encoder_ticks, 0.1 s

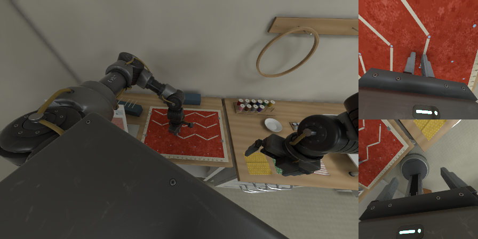R joints 107 23 -93 141 -80 12 -151, 354 -154 1108, 0 0 -100, 0 -100 0, 110. L joints 75 35 -116 108 -58 -23 71, 413 241 826, 2 -2 -100, -100 -2 -2, 16. Torso joints 837. Base. Head 32 56. Camera 110 38 1521, 47 30 -83, 53 -85 0
3264,2315,986,3656,1140,2187,324,110,2901,2444,728,3280,1385,1787,2858,16,837,0,0,2048,2412,2686

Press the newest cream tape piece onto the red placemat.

3265,2316,987,3657,1140,2188,325,110,2907,2456,730,3293,1382,1786,2857,16,837,0,0,2048,2411,2685
